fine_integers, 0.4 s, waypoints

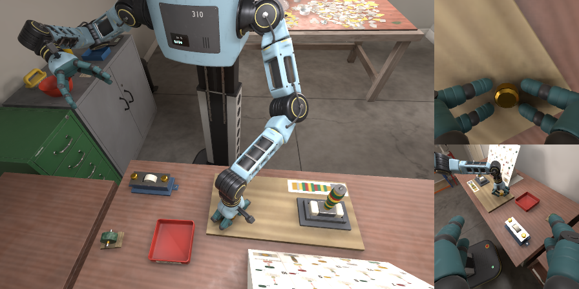R 388 -236 383, 24 80 -55, 92 -37 -12, 112, tips 19 -66 131, 19 66 131, -19 66 131, -19 -66 131. L 491 249 14, 0 0 -100, 89 -46 0, 31, tips 19 24 109, 19 -24 109, -19 -23 109, -19 23 109. Base. Camera 784 346 775, -59 -26 -76, -34 94 -6
38842,-23623,38337,-19716,-12406,-9460,11170,1858,-6584,13116,1857,6569,13122,-1857,6569,13122,-1857,-6569,13122,49063,24941,1371,26814,16341,66,3102,1855,2362,10900,1857,-2360,10907,-1857,-2345,10900,-1857,2344,10922,0,0,0

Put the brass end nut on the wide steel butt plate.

38838,-23608,38341,-19719,-12411,-9460,11170,1858,-6583,13116,1857,6567,13123,-1857,6567,13123,-1857,-6567,13123,49073,24942,1364,26805,16338,87,2008,1855,1771,10902,1857,-1860,10907,-1857,-1845,10900,-1857,1844,10922,-5,6,0
